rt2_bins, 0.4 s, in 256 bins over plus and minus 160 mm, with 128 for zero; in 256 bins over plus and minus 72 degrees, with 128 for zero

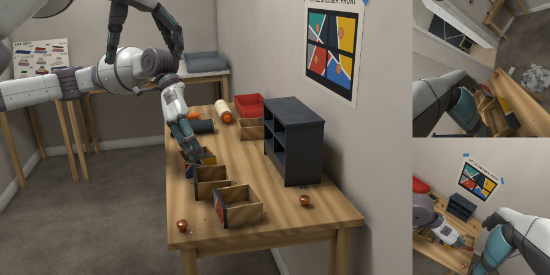R 687 98 414, 0 0 -100, 100 0 0, 119, tips 21 -14 152, 30 130 154, 6 130 155. L 781 197 143, 40 -3 -91, 2 100 -3, 119, tips 21 14 152, 30 -130 154, 6 -130 154. Base. Camera 749 -716 536, 7 92 -38, 99 -10 -7

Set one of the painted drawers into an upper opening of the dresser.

0 128 128 128 128 128 128 0 128 128 128 128 128 128 128 128 128 130 124 127 130 127 126 0 128 128 128 128 128 128 128 128 128 128 128 128
